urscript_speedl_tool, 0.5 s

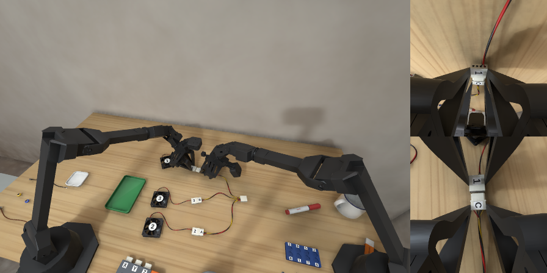R -10 652 493, -51 85 16, 30 0 95, 22. L -57 648 507, 46 87 -17, 32 1 95, 23. Camera 674, 0 68 74, 100 0 0

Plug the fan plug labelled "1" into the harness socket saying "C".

speedl(in_tool([0.000, 0.000, 0.000, 0.00, 0.00, 0.00]), a=5) # right
rq_move(186) # right
speedl(in_tool([-0.006, 0.003, 0.003, -0.01, 0.00, 0.00]), a=5) # left
rq_move(184) # left
